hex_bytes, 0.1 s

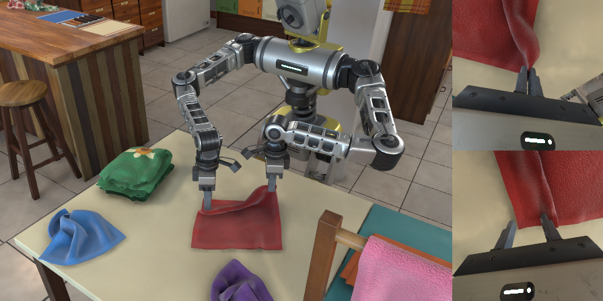R -50 793 900, 0 100 -7, -1 -7 -100, 52. L 143 757 921, 0 100 0, 5 0 100, 5. Base. Camera 1659, 0 56 83, 100 -1 0

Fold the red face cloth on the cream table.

7FC7FD81380080080087A800800800800800800F5A800800800
